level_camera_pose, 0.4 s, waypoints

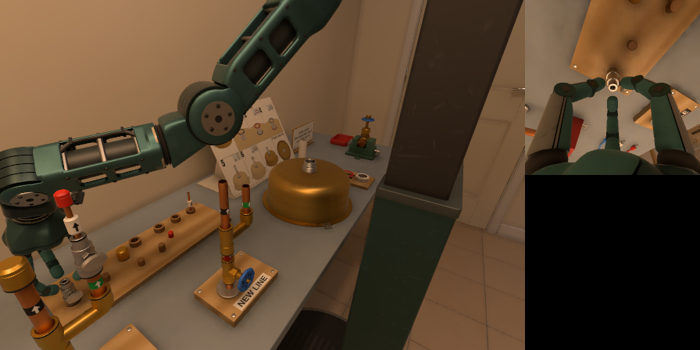R -373 392 355, 0 100 0, 81 0 -58, 28, tips 0 -21 152, 20 12 152, -19 11 152. Base. Camera 467, 0 44 90, 100 -1 0
R407598339500600500581500442028t500500500i500500500m500500500 B500500500

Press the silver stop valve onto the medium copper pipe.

R407601339501600500581499442014t500508500i494496500m506497500
